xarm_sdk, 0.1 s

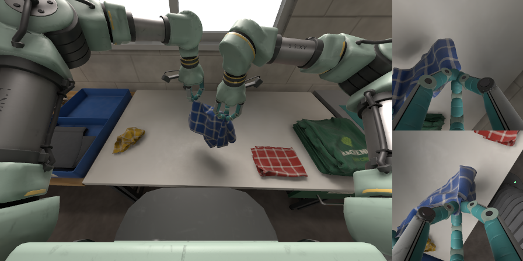R 467 -112 1102, 14 -6 -99, -97 17 -15, 4, tips 0 -7 147, 7 8 148, -11 5 146. L 575 12 1102, 14 -5 -99, 69 73 6, 0, tips 0 3 147, 8 0 146, -6 -5 146. Base. Head 0 49. Camera 105 -1 1429, 66 0 -75, 0 -100 0
right.set_servo_cartesian([466.6, -112.4, 1101.7, -171.2, -1.8, -100.2])
right.set_gripper_position(21)
right.move_thumb(0.0, -6.6, 147.1)
right.move_index(6.7, 8.0, 147.7)
right.move_middle(-11.5, 4.6, 146.3)
left.set_servo_cartesian([574.6, 12.4, 1102.5, 176.3, 7.7, 136.1])
left.set_gripper_position(0)
left.move_thumb(0.0, 3.0, 146.6)
left.move_index(7.7, 0.2, 146.2)
left.move_middle(-5.7, -5.1, 146.1)
base.move(0.0, 0.0, 0.0)
head.move(0.0, 48.6)

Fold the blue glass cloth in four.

right.set_servo_cartesian([483.0, -120.0, 1103.4, -169.7, -3.1, -90.3])
right.set_gripper_position(136)
right.move_thumb(0.0, 16.1, 132.4)
right.move_index(-21.0, -12.0, 124.5)
right.move_middle(16.4, -9.2, 126.6)
left.set_servo_cartesian([566.9, 22.2, 1104.2, 176.6, 9.2, 146.5])
left.set_gripper_position(159)
left.move_thumb(0.0, -17.9, 132.6)
left.move_index(-19.8, 11.7, 125.2)
left.move_middle(19.3, 11.2, 124.8)
base.move(0.0, -0.1, 0.0)
